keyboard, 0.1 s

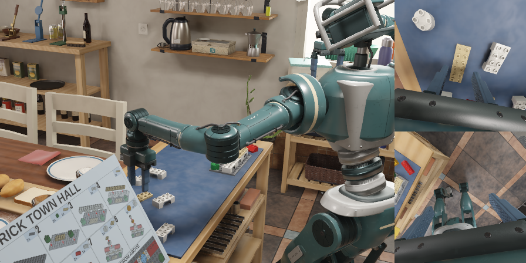R 492 405 1759, 0 100 0, 89 0 46, 110. L -165 660 1313, 0 100 0, 76 0 -66, 48. Base. Camera 722, 1 35 94, 100 -2 0

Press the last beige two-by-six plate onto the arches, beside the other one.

-
